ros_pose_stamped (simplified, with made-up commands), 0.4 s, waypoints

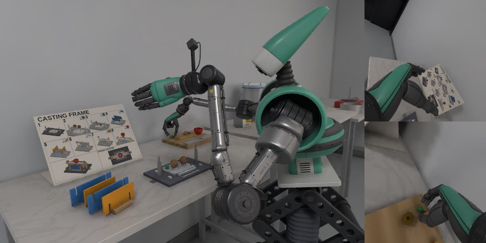R 657 -411 51, 1 -1 -100, 99 13 0, 28, tips 15 25 125, 24 69 126, 6 68 125, -10 41 66, -21 39 60. L 465 253 373, 68 -70 -23, -69 -71 14, 96, tips 15 12 123, 21 -106 124, 4 -106 125, -13 -107 122, -28 -104 102. Base. Camera 114 1027 455, 31 -93 -21, -95 -30 -4
right_pose: {position: {x: 0.6571, y: -0.4110, z: 0.0509}, orientation: {x: 0.661, y: 0.751, z: -0.003, w: 0.006}}
right_gripper: {position: 0.0284}
right_thumb: {thumb_x: 0.0150, thumb_y: 0.0251, thumb_z: 0.1246}
right_index: {index_x: 0.0239, index_y: 0.0687, index_z: 0.1258}
right_middle: {middle_x: 0.0065, middle_y: 0.0683, middle_z: 0.1252}
right_ring: {ring_x: -0.0101, ring_y: 0.0407, ring_z: 0.0662}
right_little: {little_x: -0.0214, little_y: 0.0391, little_z: 0.0596}
left_pose: {position: {x: 0.4653, y: 0.2528, z: 0.3728}, orientation: {x: 0.742, y: -0.253, z: 0.554, w: 0.281}}
left_gripper: {position: 0.0960}
left_thumb: {thumb_x: 0.0150, thumb_y: 0.0120, thumb_z: 0.1231}
left_index: {index_x: 0.0211, index_y: -0.1056, index_z: 0.1242}
left_middle: {middle_x: 0.0040, middle_y: -0.1062, middle_z: 0.1253}
left_ring: {ring_x: -0.0126, ring_y: -0.1069, ring_z: 0.1215}
left_little: {little_x: -0.0282, little_y: -0.1044, little_z: 0.1022}
base: {forward: 0.0000, left: 0.0000, turn_left: 0.000}

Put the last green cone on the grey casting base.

right_pose: {position: {x: 0.6578, y: -0.4104, z: 0.0352}, orientation: {x: 0.661, y: 0.751, z: -0.002, w: 0.007}}
right_gripper: {position: 0.0156}
right_thumb: {thumb_x: 0.0151, thumb_y: 0.0320, thumb_z: 0.1246}
right_index: {index_x: 0.0239, index_y: 0.0601, index_z: 0.1259}
right_middle: {middle_x: 0.0065, middle_y: 0.0619, middle_z: 0.1253}
right_ring: {ring_x: -0.0101, ring_y: 0.0408, ring_z: 0.0664}
right_little: {little_x: -0.0212, little_y: 0.0391, little_z: 0.0593}
left_pose: {position: {x: 0.4652, y: 0.2526, z: 0.3729}, orientation: {x: 0.742, y: -0.253, z: 0.554, w: 0.281}}
base: {forward: 0.0000, left: 0.0002, turn_left: 0.000}
